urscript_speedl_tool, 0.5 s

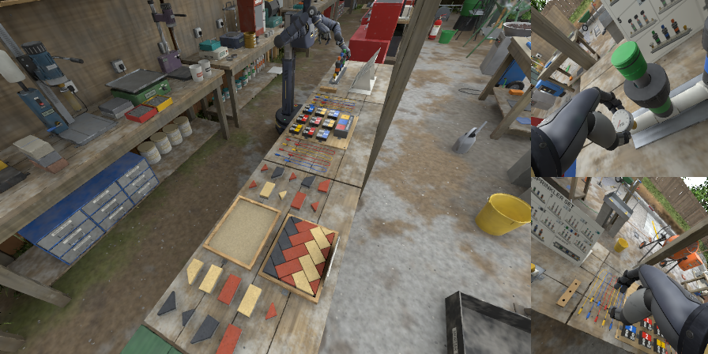R 426 539 1957, 1 100 0, 89 -1 -46, 34, tips 15 22 124, 23 71 126, 6 71 126, -10 41 66, -21 39 59. L 793 865 2523, 0 100 0, -92 0 40, 38, tips 14 -19 124, 23 -73 125, 6 -72 125, -10 -43 56, -22 -42 51. Base. Camera 959, -4 72 69, 100 5 0

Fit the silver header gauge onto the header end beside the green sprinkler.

speedl(in_tool([0.000, 0.000, 0.000, 0.00, 0.00, 0.00]), a=5) # right
rq_move(164) # right
set_thumb([0.000, 0.000, 0.000]) # right
set_index([0.000, 0.000, 0.000]) # right
set_middle([0.000, 0.000, 0.000]) # right
set_ring([0.000, 0.000, 0.000]) # right
set_little([0.000, 0.000, 0.000]) # right
speedl(in_tool([-0.001, 0.001, -0.001, 0.00, -0.02, 1.42]), a=5) # left
rq_move(192) # left
set_thumb([0.000, 0.000, 0.000]) # left
set_index([0.000, 0.000, 0.000]) # left
set_middle([0.000, -0.003, 0.003]) # left
set_ring([0.000, 0.000, 0.000]) # left
set_little([0.000, 0.000, 0.000]) # left
set_base([0.000, 0.000, 0.000])
